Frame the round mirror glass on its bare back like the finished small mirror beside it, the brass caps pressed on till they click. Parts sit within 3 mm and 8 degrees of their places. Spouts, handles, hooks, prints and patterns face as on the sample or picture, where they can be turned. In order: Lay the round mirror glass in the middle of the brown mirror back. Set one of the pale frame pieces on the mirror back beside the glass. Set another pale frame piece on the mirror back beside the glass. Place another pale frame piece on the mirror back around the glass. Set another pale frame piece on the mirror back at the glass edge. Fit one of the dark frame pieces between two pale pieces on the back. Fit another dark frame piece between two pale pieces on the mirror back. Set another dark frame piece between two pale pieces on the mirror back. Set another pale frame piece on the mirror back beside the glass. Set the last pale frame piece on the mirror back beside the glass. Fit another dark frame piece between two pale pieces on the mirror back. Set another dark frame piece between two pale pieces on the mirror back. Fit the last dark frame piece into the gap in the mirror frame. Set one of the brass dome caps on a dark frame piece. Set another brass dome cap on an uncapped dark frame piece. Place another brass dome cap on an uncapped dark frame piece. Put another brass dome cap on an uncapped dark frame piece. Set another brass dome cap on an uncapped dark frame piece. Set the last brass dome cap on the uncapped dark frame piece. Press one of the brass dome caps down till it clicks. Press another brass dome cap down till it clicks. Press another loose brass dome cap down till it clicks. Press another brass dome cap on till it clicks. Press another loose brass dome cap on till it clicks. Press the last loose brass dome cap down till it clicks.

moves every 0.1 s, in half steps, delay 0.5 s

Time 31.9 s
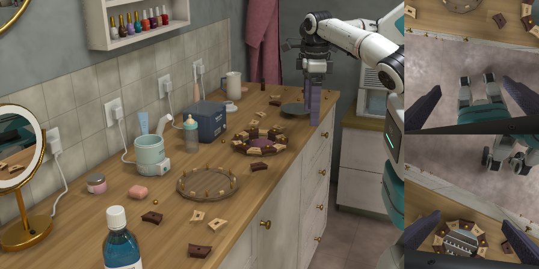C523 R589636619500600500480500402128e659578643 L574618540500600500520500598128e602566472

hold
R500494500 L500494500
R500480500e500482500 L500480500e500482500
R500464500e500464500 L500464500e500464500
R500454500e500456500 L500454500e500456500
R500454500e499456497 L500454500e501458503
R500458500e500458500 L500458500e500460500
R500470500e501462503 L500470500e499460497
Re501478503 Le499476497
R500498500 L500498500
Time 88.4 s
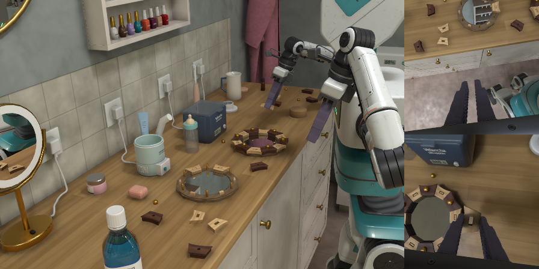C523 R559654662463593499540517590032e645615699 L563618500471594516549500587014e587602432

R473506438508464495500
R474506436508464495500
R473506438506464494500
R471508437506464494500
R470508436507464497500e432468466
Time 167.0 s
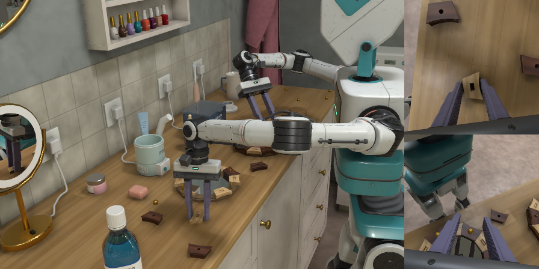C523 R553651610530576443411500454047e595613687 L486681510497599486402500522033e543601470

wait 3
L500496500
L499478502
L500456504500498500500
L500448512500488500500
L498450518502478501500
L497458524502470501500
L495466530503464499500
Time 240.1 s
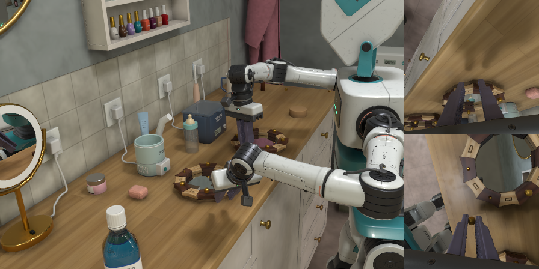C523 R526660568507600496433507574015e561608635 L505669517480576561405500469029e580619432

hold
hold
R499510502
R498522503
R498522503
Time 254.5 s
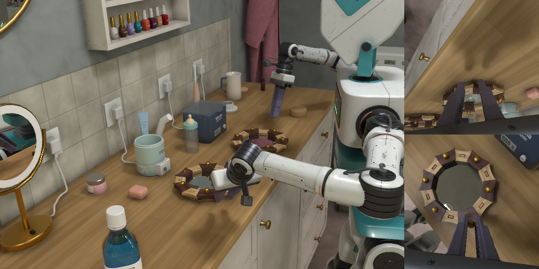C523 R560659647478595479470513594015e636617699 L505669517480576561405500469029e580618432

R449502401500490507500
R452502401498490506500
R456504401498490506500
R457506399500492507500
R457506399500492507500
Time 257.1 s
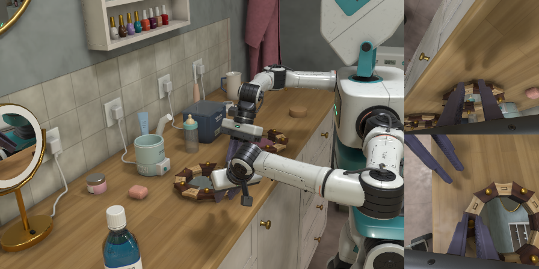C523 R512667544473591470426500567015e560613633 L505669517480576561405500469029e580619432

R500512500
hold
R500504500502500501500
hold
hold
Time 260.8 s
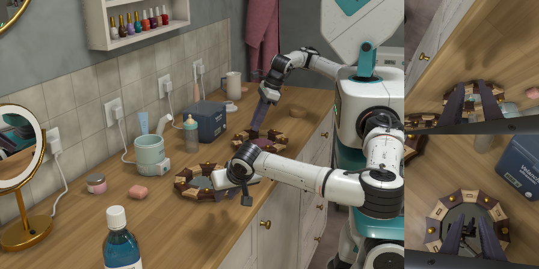C523 R542662634463593504495494600030e605611692 L505669517480576561405500469029e581619432

R539500607503528502500
R539500607505526503500
R539500607505526503500
R539500607505528503500
R539500607505528503500e557512489
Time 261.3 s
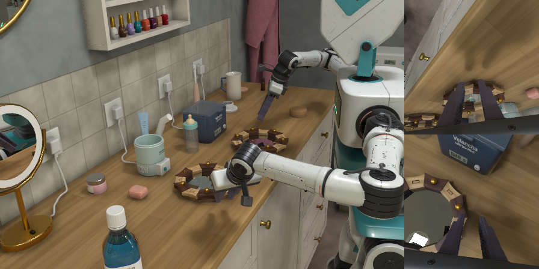C523 R553663666463591518524491597030e636616699 L505669517480576561405500469029e581618432

R539500607505528503500e548512488
R539500607505528503500e542510486
R540500608505528503500e535506486
R541502607503528502500e527506487
R540500606505528503500e520506491
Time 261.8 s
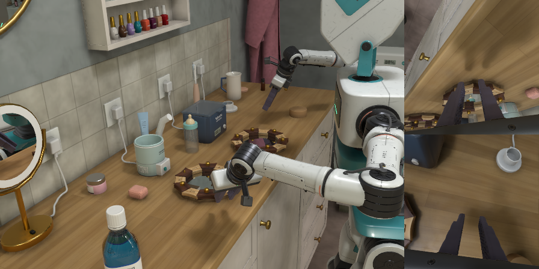C523 R562663693466589529546489588030e653618698 L505669517480576561405500469029e581618432

R540500606505528503500
R540500606505528503500
R541500607505528503500
R540500606505526503500
R540500606505528503500
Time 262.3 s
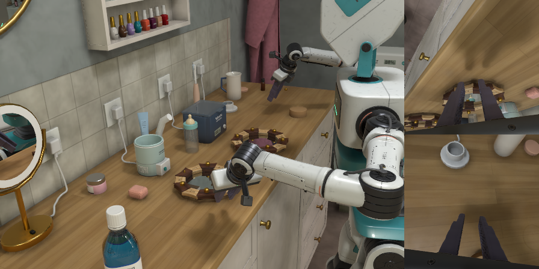C523 R573663723473588540567488573030e664621694 L505668517480576561405500469029e580619432

R538500605505530503500
R537500595507532504500
R531500579507536504500
R527502576507532504500
R530506588506522506500
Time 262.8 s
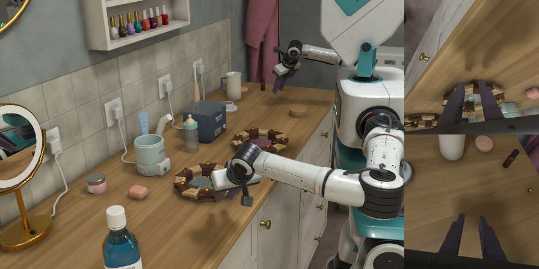C523 R585663752482585549584488553030e666621693 L505669517480576561405500469029e580619432

R535510598507514507500
R536512603509514508500
R535514602508514510500
R531518600510516511500
R527516588510516511500
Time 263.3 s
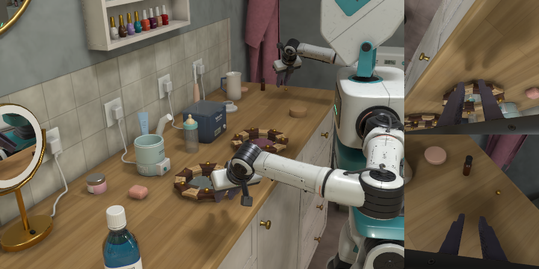C523 R595664779494583556597490524030e658619696 L505669517480576561405500469029e581619432

R519512564507512507500
R511506538507508504500
R501502517
hold
hold
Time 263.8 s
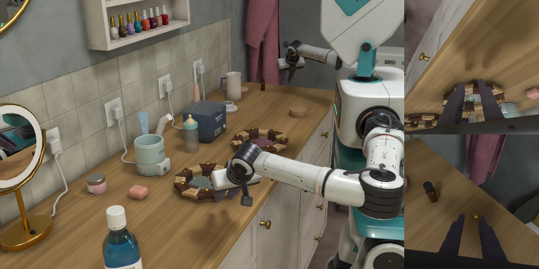C523 R604668804496579562599497510030e649619698 L505669517480576561405500469029e581619432

hold
hold
R500514500
R498528499
R498538499
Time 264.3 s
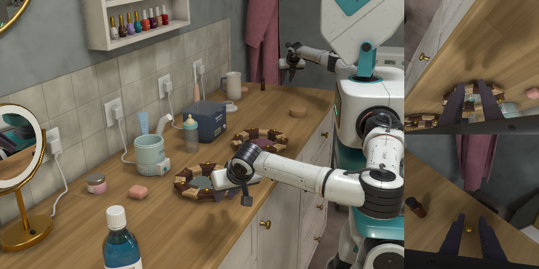C523 R606669811497577564600500505030e640620699 L505669517480576561405500469029e581619432

R498540499
R500534500499500502500
R500524500
R500512500
hold
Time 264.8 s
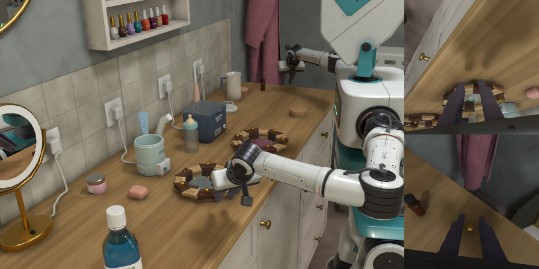C523 R606675811497576564600500505030e640621699 L505669517480576561405500469029e580619432

hold
hold
hold
R498500499
hold
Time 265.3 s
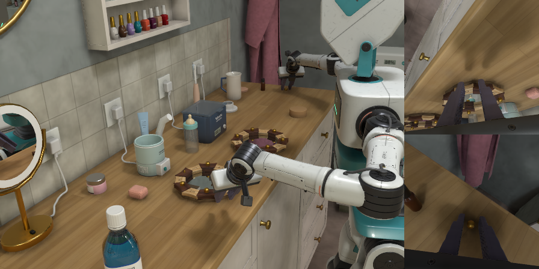C523 R606680811496577564600500505030e639622699 L505669517480576561405500469029e580619432

hold
hold
R499500502500500500470
hold
hold
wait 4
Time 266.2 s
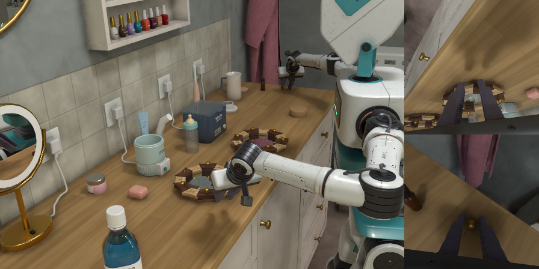C523 R606680811496577564600500505030e639622699 L505669517480576561405500469029e580619432

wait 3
R499488497
R497466493
R490456479498494499500
R476462456495484497500
R463476432493476493500
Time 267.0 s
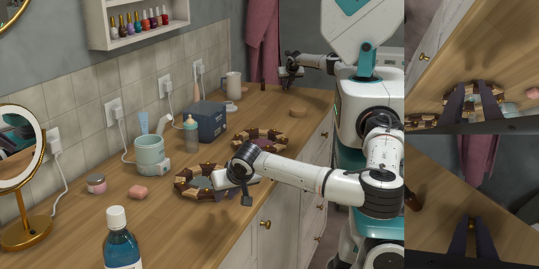C523 R606680811496577564600500505015e639622699 L505669517480576561405500469029e580619432

R451488412491470492500
R444496401488466493500
R445498396485464493500
R445498396486466491500
R443500395488468493500
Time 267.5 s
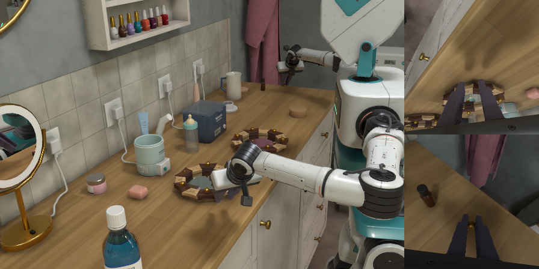C523 R602672804493578562599499513015e645620699 L505669517480576561405500469029e580619432

R443500395488468493500
R446498395488470493500e507504500
R445498396489472495500e502506501
R442498397492472497500e497504501
R442498397494470498500
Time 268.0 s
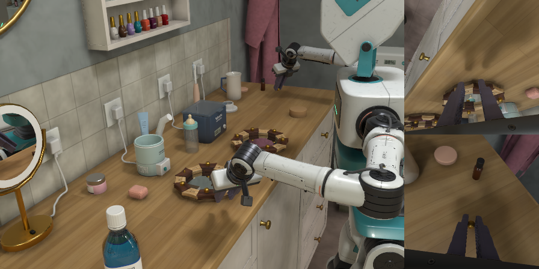C523 R588670777482584551590494543015e658618696 L505669517480576561405500469029e580619432

R442496397496470500500
R442496397494470501500
R444496398494472501500
R444494398494476501500
R443494400496476502500
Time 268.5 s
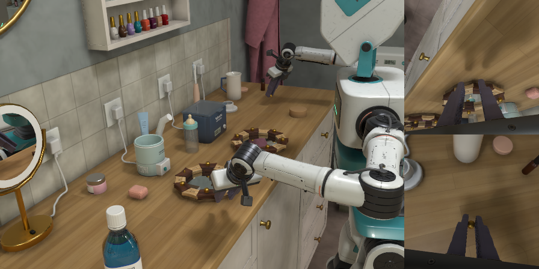C523 R573669749474588538575493566015e660618696 L505669517480576561405500469029e580619432

R444494401497476501500
R445496399497476501500
R445496399496476502500
R445494399496476502500
R445494399497474501500e442500506
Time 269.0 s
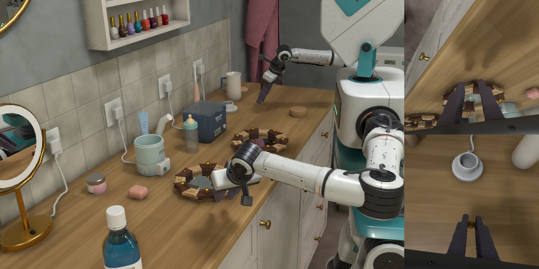C523 R557668721465589527555497583015e656618697 L505669517480576561405500469029e580619432

R445494399497476501500e437494503 Le500496500
R445494399496476502500e434496499
R445496399496476502500e429500496
R445496399496476502500e424498492 Le500502500
R445494399496476502500e421496486
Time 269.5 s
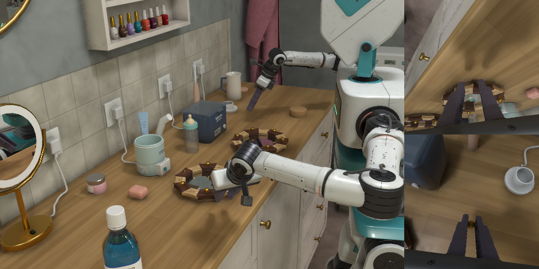C523 R542666693459590516535499594015e644619699 L505669517480576561405500469029e580619432

R445494399496476502500
R445492399497474501500
R447494400497472501500
R448496399498472503500
R447496397497474505500
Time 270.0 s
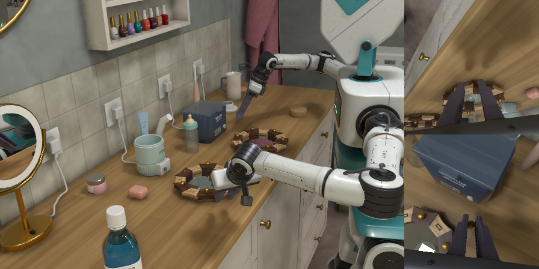C523 R526665663455589503511502599015e620618698 L505669517480576561405500469029e580619432

R445496399497478505500e430498461
R444498401497480508500e430492453
R442498401498482511500
R442498401498484511500
R441498403498484511500
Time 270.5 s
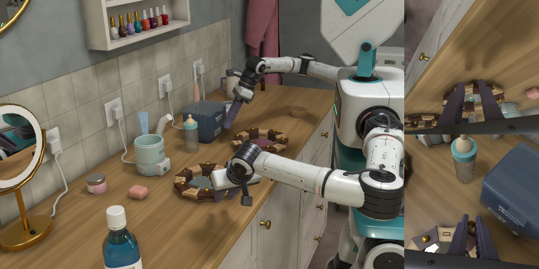C523 R513663637455589491488504599015e602618692 L505669517480576561405500469029e580619432

R442498404498482511500
R443500403497482512500
R442500401497482512500
R441500403497482512500
R442498404497482512500
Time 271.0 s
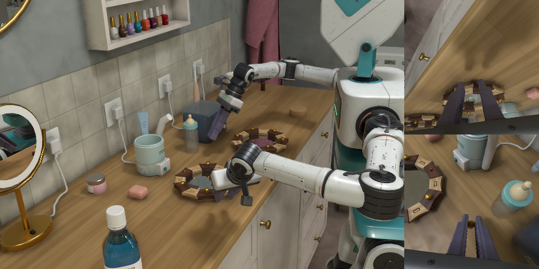C523 R496663607451585480469504595015e579618675 L505669517480576561405500469029e580619432

R444498405499482513500
R456506424498484511500
R471520456498492506500
R486522481
R495512497
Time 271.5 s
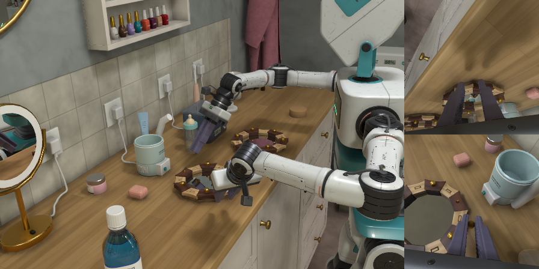C523 R482663583448580471454502589015e568620659 L505669517480576561405500469029e580619432

R500504500500498500500
R502500501
R502500501500500500500
hold
hold
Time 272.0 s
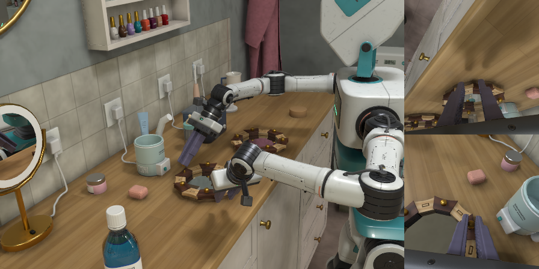C523 R473666568446577465446500584015e562623645 L505669517480576561405500469029e580619432

R497512501
R497522498
R498522499
R500516500
R500514500
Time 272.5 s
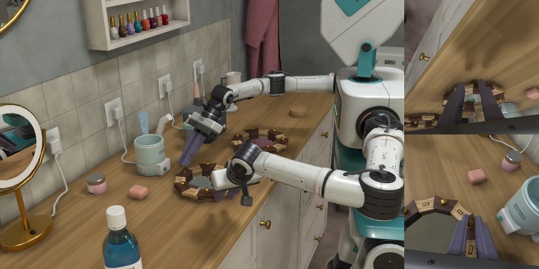C523 R473666569446577465445500584015e562623645 L505669517480576561405500469029e580619432

R500514500
hold
hold
R500504500500500500514 L496498507494502498478
L491496514485504498500
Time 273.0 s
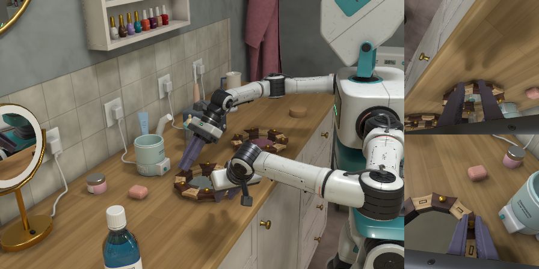C523 R473671568446577465445500584015e562626645 L505669517480576561405500469029e580619432

L484492525478506498500e443482530
R500498500 L478490531473508497500e427470544
R502480501 L479490529469510497500e426468550
R509462508 L482490524467510496500e430472555
R533460530 L484488525468510494500
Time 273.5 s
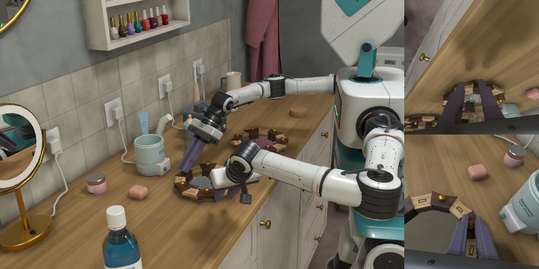C523 R473672569446576465445500584027e563627645 L505668518481580558404499471029e577619434

R558468554 L483488527468512494500
R571474567 L483488527468512494500
R577478570e549482588 L484488525468512494500
R578478568501500498500e553482581 L481486526468512494500
R579478569 L479484529471510493500
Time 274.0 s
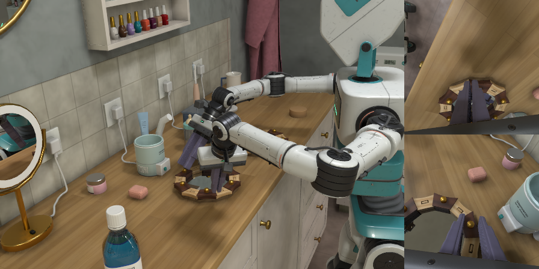C523 R475667570446576465445500584029e563625646 L500666525489592537402496479004e561612444

R579478569 L484488525479508496500
R577480570 L492494516485506498500
R578478568
R578478568
R576478567
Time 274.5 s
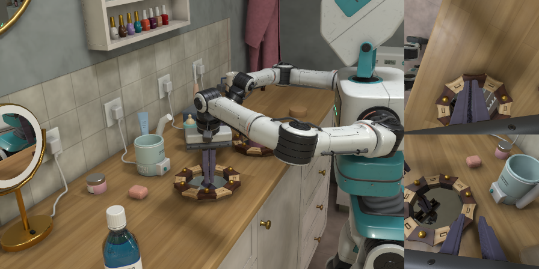C523 R497659590445576465446499584029e578620673 L494661533499600507400499492004e542602471

R570480561
R554484549
R538490534
R520496517
hold
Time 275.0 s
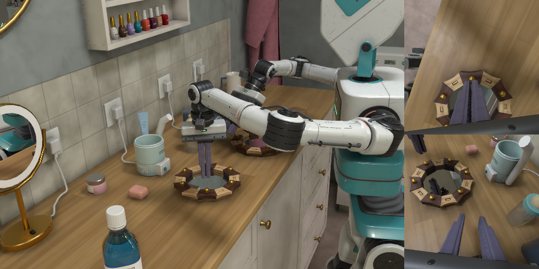C523 R517653608445576465446499584029e599619690 L493661535500600500400500495004e540601477

hold
hold
L500500500500500500495
hold
hold
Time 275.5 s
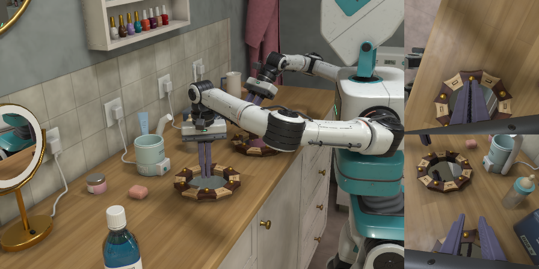C523 R526651616446576465446500584029e610619695 L493661535500600500400500495004e540601477

hold
L500508500
L498524499
L498534499
L500536500
L500532500
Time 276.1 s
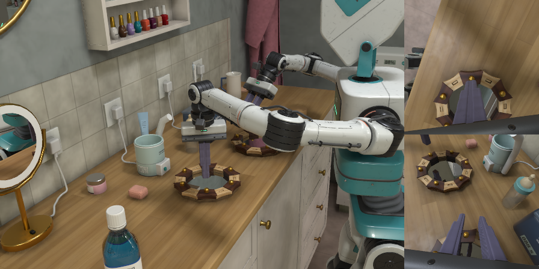C523 R526651616446577465446500584029e610619695 L493661535500600500400500495000e540601477

L500528500
L500530500
L500538500
L501540498
L501542498
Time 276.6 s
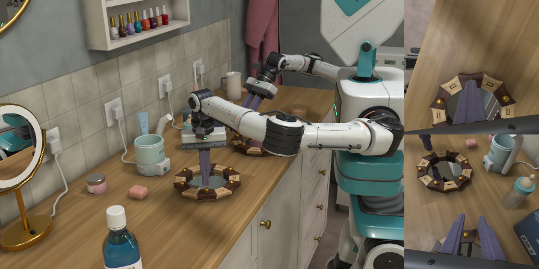C523 R526651616446577465446500584029e610619695 L493668535500600500400500495000e540604476

L499528497
L499504497
L490488505
L473474516
L453472534
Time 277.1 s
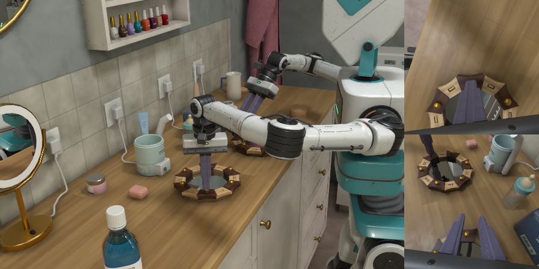C523 R527651616446576465446499584029e610619695 L493671535498600501400498495000e539606476

L430484548
L424502549
L440514538
L463518524
L485522509
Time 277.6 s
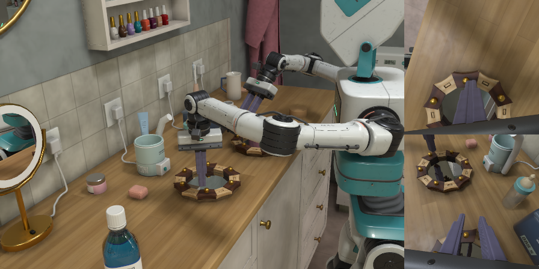C523 R526651616446577465446500584029e610619695 L489668538500600500400500495000e538605479

L494528501
L498538499
L498540499
hold
L499528497
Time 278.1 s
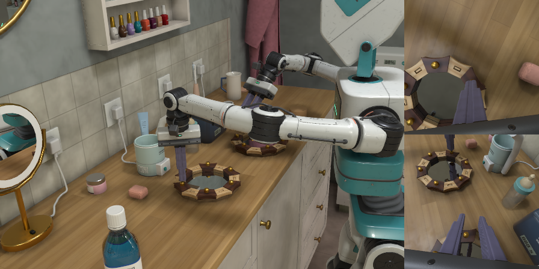C523 R526651616446577465446500584029e610619695 L474670548500600500400500495000e534607502

L501504498
L501486510
L500474531503500499500
L503472559509500501500
L506486587512500500500
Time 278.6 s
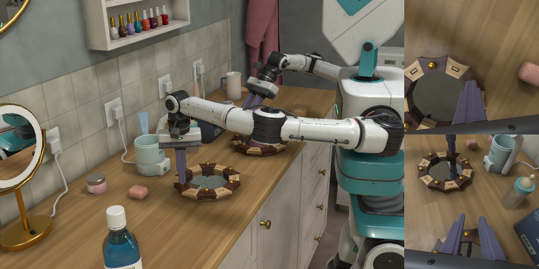C523 R527651616446576465446499584029e610619695 L474671547498600501400498495000e534608501

L504502590512500500500
L503512570509500501500
L502518542506500502500
L501522517
L498530503
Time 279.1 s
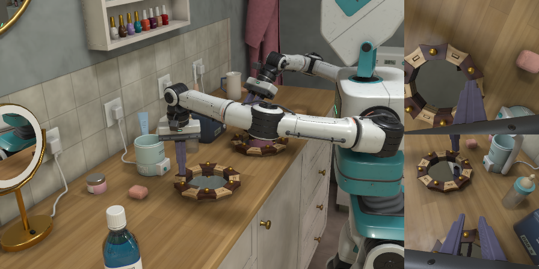C523 R526651616446577465446500584029e610619695 L474667556500600504400500495000e534607507

L498538499
L500540500
L500542500499500497500
hold
hold
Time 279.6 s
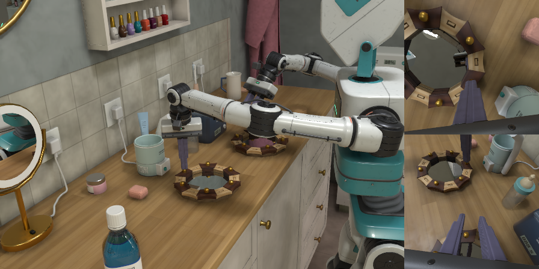C523 R526651616446577465446500584029e610619695 L475671570499599510400500495000e534610517

hold
hold
L501516498
L502494497
L507480500497504498500
L521472508497508501500
